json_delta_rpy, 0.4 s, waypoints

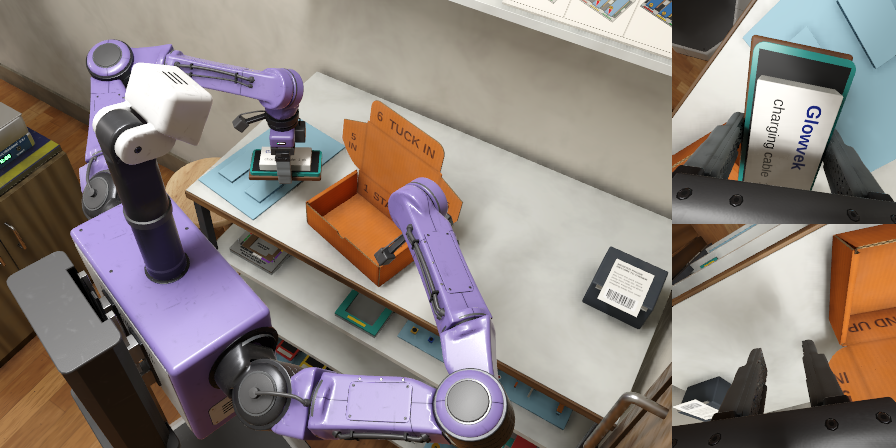R 488 -175 161, 38 2 -93, -4 100 0, 38. L 437 233 112, 0 -1 -100, 65 76 0, 77. Base. Camera -122 -623 1131, 40 49 -77, 77 -63 0

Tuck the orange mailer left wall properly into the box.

{"right": {"position": {"x": -10.7, "y": 88.8, "z": -70.4}, "rotation": {"roll": 0.6, "pitch": -15.3, "yaw": -0.4}}, "left": {"position": {"x": -21.4, "y": 99.9, "z": -4.7}, "rotation": {"roll": 0.1, "pitch": 0.1, "yaw": 28.4}, "grip": 0.79}}
